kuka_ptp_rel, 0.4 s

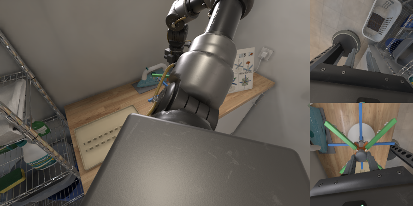R joints 26 125 -67 100 -49 24 23, 156 -733 1186, 0 0 -100, -86 51 0, 32. L joints 88 27 -114 128 -71 -16 69, 372 189 1024, 0 0 -100, 87 -50 0, 32. Torso joints 928. Head -74 46. Camera 73 -77 1625, 19 -67 -72, -96 -28 0

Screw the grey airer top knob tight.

R: PTP_REL {A1 6.98, A2 -1.88, A3 0.34, A4 -0.98, A5 -7.82, A6 -1.91, A7 44.32}
R: GRIP(0.9)
L: PTP_REL {A1 0.00, A2 0.06, A3 -0.01, A4 0.06, A5 0.01, A6 -0.04, A7 0.00}
